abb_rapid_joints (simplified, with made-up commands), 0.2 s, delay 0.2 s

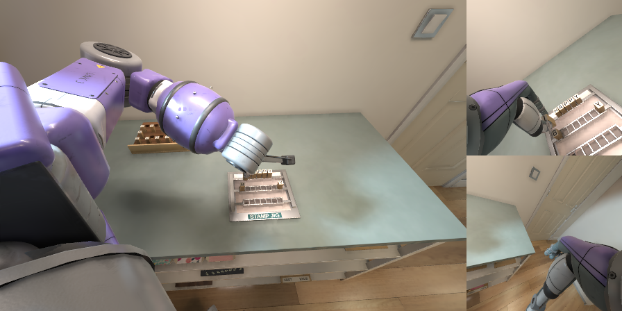R joints 19 121 17 131 86 -52 59, 441 -261 317, 0 0 -100, 100 0 0, 96, tips 15 -12 123, 21 106 124, 4 106 125, -13 107 122. L joints 106 65 -105 137 38 -98 126, 398 269 102, 1 -1 -100, -66 -75 0, 3, tips 15 -34 124, 16 -58 126, 6 -44 63, -10 -42 56. Torso joints 424. Base. Head 46 47. Camera 144 57 524, 47 49 -74, 72 -69 0
T_ROB_R: MoveAbsJ [18.8,120.9,17.1,131.4,86.1,-52.3,59.4], v10, fine, tool0;
T_ROB_R: g_MoveTo 96.0;
T_ROB_R: Set_thumb [15.0,-12.0,123.1];
T_ROB_R: Set_index [21.1,105.6,124.2];
T_ROB_R: Set_middle [4.0,106.3,125.3];
T_ROB_R: Set_ring [-12.5,106.7,121.6];
T_ROB_L: MoveAbsJ [106.5,65.1,-105.2,137.3,38.2,-98.1,125.5], v10, fine, tool0;
T_ROB_L: g_MoveTo 2.6;
T_ROB_L: Set_thumb [15.2,-33.6,124.3];
T_ROB_L: Set_index [16.0,-58.1,125.5];
T_ROB_L: Set_middle [6.5,-44.4,63.2];
T_ROB_L: Set_ring [-9.8,-42.1,56.1];
Set_torso [423.9];
Set_base [0.0,0.0,0.0];
Set_head [46.1,47.4];

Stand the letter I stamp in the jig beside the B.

T_ROB_R: MoveAbsJ [18.8,120.9,17.1,131.3,86.1,-52.2,59.3], v10, fine, tool0;
T_ROB_L: MoveAbsJ [105.8,62.1,-104.7,136.6,39.0,-100.0,127.0], v60, fine, tool0;
T_ROB_L: g_MoveTo 0.0;
T_ROB_L: Set_thumb [15.7,-42.1,121.8];
T_ROB_L: Set_index [17.4,-50.1,122.1];
T_ROB_L: Set_middle [6.4,-44.4,63.0];
T_ROB_L: Set_ring [-9.8,-41.8,56.8];
Set_head [46.0,47.4];
